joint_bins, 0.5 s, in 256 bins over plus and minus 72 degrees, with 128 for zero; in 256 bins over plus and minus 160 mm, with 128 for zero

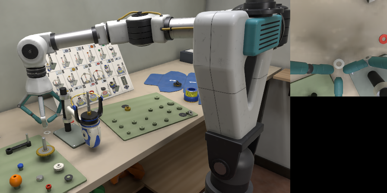R joints 90 -12 -98 41 -88 82 19, 600 208 14, 0 0 -100, -83 -56 0, 17, tips 0 -16 165, 13 7 165, -12 7 165. Torso joints 301. Camera -204 550 486, 63 -67 -39, -73 -69 1

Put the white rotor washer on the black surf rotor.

127 128 128 127 128 127 128 38 128 125 130 130 130 130 124 130 130 128
